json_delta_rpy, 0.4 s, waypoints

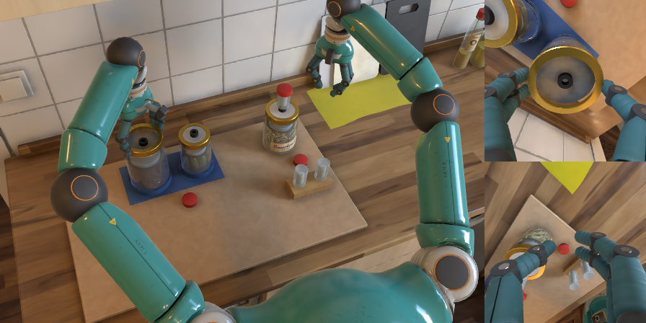R 620 -203 198, -1 -1 -100, -65 -76 1, 24, tips 0 -21 145, 12 20 147, -12 20 147. L 586 269 174, -1 0 -100, -68 74 0, 87, tips 0 53 145, 12 -50 147, -12 -50 146. Base. Camera -211 270 1021, 61 -19 -77, -27 -96 2

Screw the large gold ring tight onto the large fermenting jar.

{"right": {"position": {"x": -0.7, "y": 0.0, "z": 0.4}, "grip": 0.20, "thumb": {"thumb_x": 0.0, "thumb_y": 0.0, "thumb_z": 0.1}, "index": {"index_x": 0.0, "index_y": 0.4, "index_z": -0.1}, "middle": {"middle_x": 0.0, "middle_y": 0.4, "middle_z": -0.1}}, "left": {"position": {"x": 0.0, "y": 0.0, "z": -10.0}, "rotation": {"roll": -0.1, "pitch": -0.2, "yaw": -0.4}, "grip": 0.58, "thumb": {"thumb_x": 0.0, "thumb_y": -16.3, "thumb_z": -0.1}, "index": {"index_x": 0.0, "index_y": 13.1, "index_z": -0.1}, "middle": {"middle_x": 0.0, "middle_y": 13.1, "middle_z": -0.1}}, "base": {"forward": 0.0, "left": -0.4, "turn_left": 0.0}}
